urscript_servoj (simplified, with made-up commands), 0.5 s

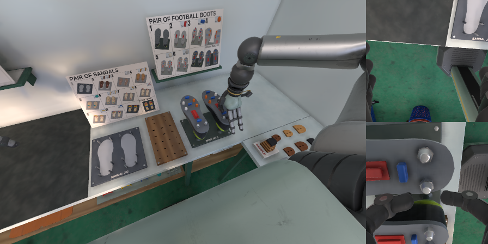R joints 121 66 -127 118 -76 6 -43, 441 -367 155, 1 0 -100, -100 -3 -1, 29, tips 0 -24 128, 23 98 133, 0 23 131, -23 101 131. L joints -15 133 16 109 -71 37 -142, 453 424 333, 0 0 -100, 0 -100 0, 126, tips 0 76 145, 23 -74 147, 0 -74 147, -23 -74 147. Torso joints 761. Base. Head -21 53. Camera 123 -27 661, 56 -22 -80, -36 -93 0
right: servoj([2.1065, 1.1533, -2.2148, 2.0617, -1.3330, 0.1107, -0.7420])
right: rq_move(196)
right: set_thumb([0.000, -0.024, 0.128])
right: set_index([0.023, 0.098, 0.133])
right: set_middle([0.000, 0.023, 0.131])
right: set_ring([-0.023, 0.101, 0.131])
left: servoj([-0.2616, 2.3199, 0.2807, 1.9047, -1.2305, 0.6488, -2.4830])
left: rq_move(0)
left: set_thumb([0.000, 0.076, 0.145])
left: set_index([0.023, -0.074, 0.147])
left: set_middle([0.000, -0.074, 0.147])
left: set_ring([-0.023, -0.074, 0.147])
set_torso([0.761])
set_base([0.000, 0.000, 0.0000])
set_head([-0.3673, 0.9258])

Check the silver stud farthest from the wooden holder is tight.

right: servoj([2.1144, 1.2349, -2.1992, 1.9983, -1.3903, 0.1063, -0.5225])
right: set_thumb([0.000, -0.024, 0.129])
right: set_index([0.023, 0.103, 0.129])
right: set_ring([-0.023, 0.104, 0.128])
left: servoj([-0.2625, 2.3194, 0.2802, 1.9039, -1.2299, 0.6483, -2.4838])
set_base([0.000, 0.000, -0.0002])
